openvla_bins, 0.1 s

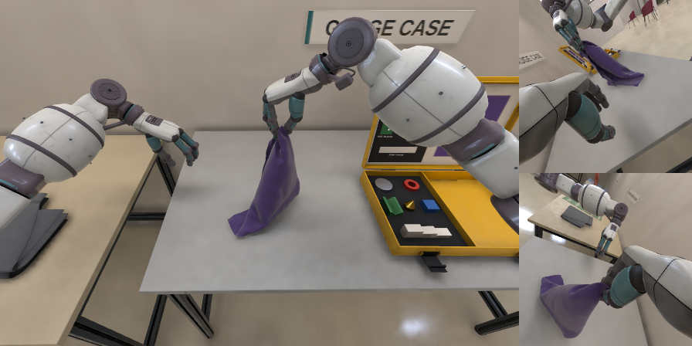R 51 -110 590, -6 70 71, -95 -25 17, 0, tips 21 44 154, 31 60 154, 10 59 153. L -255 -40 714, 22 71 66, -97 9 23, 45, tips 22 -25 153, 30 -90 154, 6 -91 154. Base. Head 0 45. Camera 593, 0 -71 -70

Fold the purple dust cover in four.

117 115 136 129 128 131 0 128 128 128 128 128 128 128 128 128 125 126 130 128 130 127 97 128 128 128 128 128 128 128 128 128 128 128 128 128 128
